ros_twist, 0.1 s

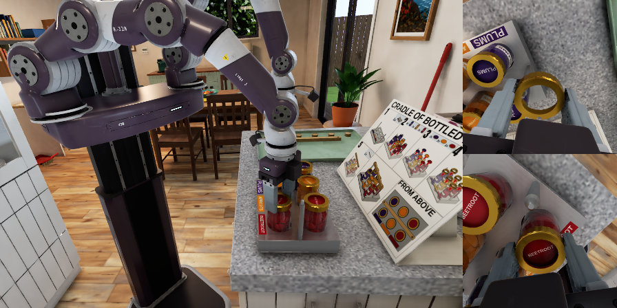R 496 90 117, -1 1 -100, -6 -100 -1, 55. L 365 308 182, 1 0 -100, -12 99 0, 56. Base. Camera 760 -334 480, -63 65 -43, 73 68 -6

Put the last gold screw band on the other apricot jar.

right_twist: {linear: {x: 0.000, y: 0.000, z: 0.000}, angular: {x: -0.01, y: -0.02, z: -2.01}}
right_gripper: {position: 0.045}
left_twist: {linear: {x: 0.000, y: 0.000, z: 0.000}, angular: {x: 0.00, y: 0.00, z: 0.00}}
left_gripper: {position: 0.047}
cmd_vel: {linear: {x: 0.000, y: 0.000}, angular: {z: 0.00}}
